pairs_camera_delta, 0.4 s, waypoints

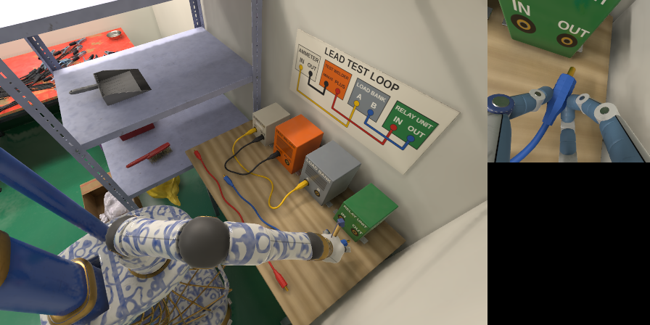R 338 304 796, 63 30 71, 32 74 -59, 10, tips 0 -30 146, 4 2 147, -5 2 147. Base. Camera 1708, -5 -61 -79

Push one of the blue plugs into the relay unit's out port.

position x=+29 y=-7 z=+18 rotation rx=+0.0 ry=-7.9 rz=-10.1 grip=+31 thumb thumb_x=+0 thumb_y=+35 thumb_z=-19 index index_x=-39 index_y=-22 index_z=-45 middle middle_x=+40 middle_y=-22 middle_z=-45 | base forward=+0 left=+0 turn_left=+0.0
